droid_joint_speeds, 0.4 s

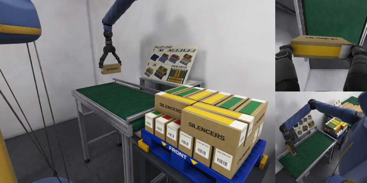R joints 87 26 -106 90 -72 -4 4, 803 -100 206, 1 0 -100, -86 51 -1, 152, tips 0 -96 173, 15 96 174, -15 96 174. Torso joints 915. Base. Camera -343 -879 372, 87 40 -30, 41 -91 -2

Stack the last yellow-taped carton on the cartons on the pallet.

[0.07, 0.48, -0.08, 0.63, 0.02, -0.13, 0.61, 0.00, 0.000, 0.000, 0.000, 0.000, 0.000, 0.000, 0.000, 0.000, 0.000, -0.006, 0.000, 0.000, 0.000]
